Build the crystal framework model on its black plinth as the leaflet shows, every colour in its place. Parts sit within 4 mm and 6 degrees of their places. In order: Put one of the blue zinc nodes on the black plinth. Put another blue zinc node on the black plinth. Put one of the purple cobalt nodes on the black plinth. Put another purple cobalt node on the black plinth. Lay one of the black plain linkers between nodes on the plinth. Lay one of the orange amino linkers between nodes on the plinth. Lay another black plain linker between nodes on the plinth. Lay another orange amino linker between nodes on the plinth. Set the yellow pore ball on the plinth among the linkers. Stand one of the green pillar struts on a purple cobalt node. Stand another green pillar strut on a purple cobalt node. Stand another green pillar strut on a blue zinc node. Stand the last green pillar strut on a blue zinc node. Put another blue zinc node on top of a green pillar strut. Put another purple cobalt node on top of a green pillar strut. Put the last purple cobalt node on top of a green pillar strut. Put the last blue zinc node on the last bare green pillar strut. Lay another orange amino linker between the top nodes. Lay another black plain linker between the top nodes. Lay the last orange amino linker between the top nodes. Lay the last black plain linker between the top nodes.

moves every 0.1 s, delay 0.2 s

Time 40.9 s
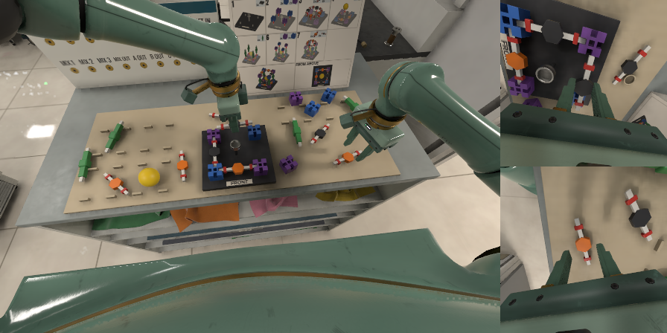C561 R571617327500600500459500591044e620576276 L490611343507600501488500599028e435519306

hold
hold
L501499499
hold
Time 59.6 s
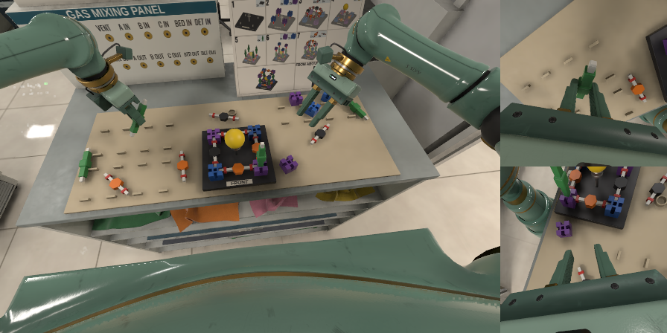C561 R537602343452582469446500584037e607560302 L425606345507599509577500437021e381542280

R532507522501530500500 L528495499510512489500
R533507522501530500500 L529495498509513488500e496507493
R533507522501530500500 L529495498509513488500
R533508523500530500500 L529495498509513488500
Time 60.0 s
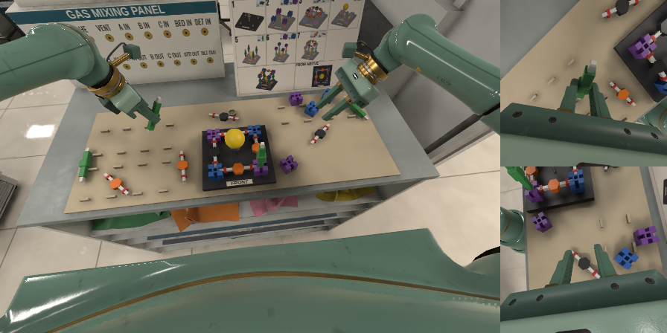C561 R550605352443582491485500599037e616559293 L437604345524595521565500424021e379546277

R534509523500529500500 L529495498508512487500
R535509522501529500500 L529495498507512486500
R535509522501530500500 L529495497507513486500
R535510522501530500500 L529494497506513486500
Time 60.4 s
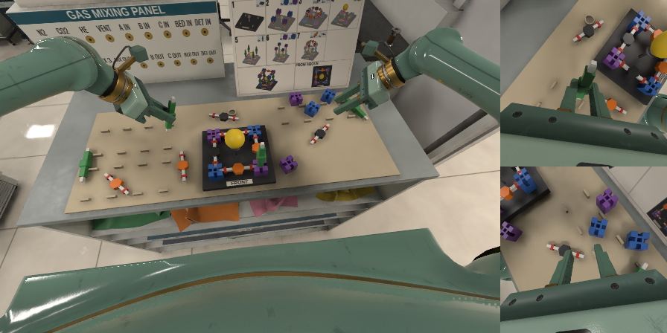C561 R562609361444582512523501597037e622559287 L448602345542587526551501414021e378550275

R535511522500530500500 L529494497505512486500
R534511520500528500500 L529494497505512486500
R528510516500523500500 L529495496505512486500
R520508511501517500500 L528497495504512486500
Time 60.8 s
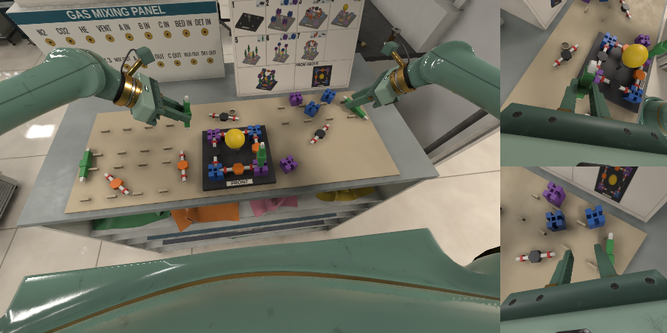C561 R578613372456582537565500576037e625558283 L462600344565573522533500406021e380556275

R510505506501509499500 L523501496502511488500
L518503497502508490500
R500500500500501500500 L510502498
L503501498500501498500
